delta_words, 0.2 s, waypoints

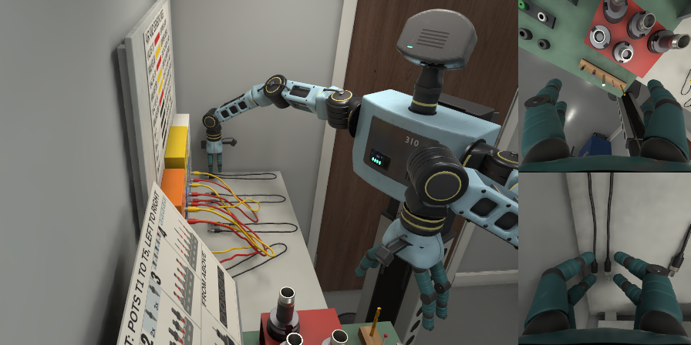R -142 791 1421, 4 100 4, 9 4 -100, 25, tips 19 -21 131, 19 20 131, -19 21 131, -19 -21 131. L 256 471 460, 0 100 0, -60 0 80, 112, tips 19 66 131, 19 -66 131, -19 -66 131, -19 66 131. Base. Camera 1646, 3 49 87, 100 -5 0

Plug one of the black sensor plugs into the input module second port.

R right 3 down 21 near 7 tipnear 1 open 1t500499500i500500500m500500500r500499500 L right 0 B500500500
